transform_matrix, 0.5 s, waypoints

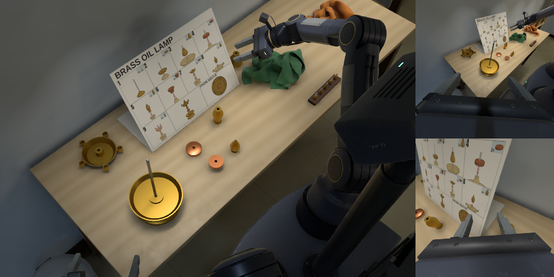R 630 -391 135, 64 53 -56, 64 -77 0, 56. L 286 387 337, 58 -61 -54, -72 -69 0, 110. Base. Camera -48 428 1199, 39 -39 -84, -70 -71 0
right matrix: 0.428 0.642 0.636 0.630 0.355 -0.767 0.535 -0.391 0.831 -0.002 -0.556 0.135; gripper: 0.056
left matrix: 0.372 -0.725 0.580 0.286 -0.390 -0.689 -0.611 0.387 0.842 0.001 -0.539 0.337; gripper: 0.110
base: 0.000 0.000 0.000

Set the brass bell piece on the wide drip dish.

right matrix: 0.481 0.467 0.742 0.650 0.251 -0.884 0.394 -0.464 0.840 -0.003 -0.543 0.098
left matrix: 0.372 -0.725 0.580 0.286 -0.390 -0.689 -0.611 0.386 0.842 0.001 -0.539 0.337
